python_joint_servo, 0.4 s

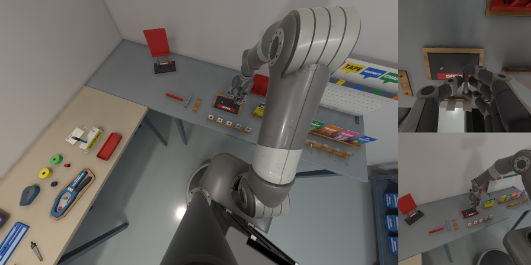R joints -33 35 -10 103 -5 49 89, 551 236 110, 0 0 -100, 13 -99 0, 10, tips 0 -15 175, 30 6 174, 0 18 179, -30 6 174. Torso joints 824. Base. Camera -11 185 817, 31 18 -93, 50 -87 0
arm.servo_j([-0.580, 0.617, -0.168, 1.803, -0.079, 0.856, 1.553])
arm.gripper.move(0.010)
arm.move_thumb(0.000, -0.015, 0.175)
arm.move_index(0.030, 0.006, 0.174)
arm.move_middle(0.000, 0.018, 0.179)
arm.move_ring(-0.030, 0.006, 0.174)
torso.move(0.824)
base.move(0.000, 0.000, 0.000)

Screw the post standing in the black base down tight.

arm.servo_j([-0.633, 0.622, -0.237, 1.805, -0.029, 0.858, 1.760])
arm.gripper.move(0.000)
arm.move_thumb(0.000, 0.013, 0.159)
arm.move_index(0.030, -0.001, 0.171)
arm.move_middle(0.000, -0.007, 0.169)
arm.move_ring(-0.030, -0.001, 0.171)
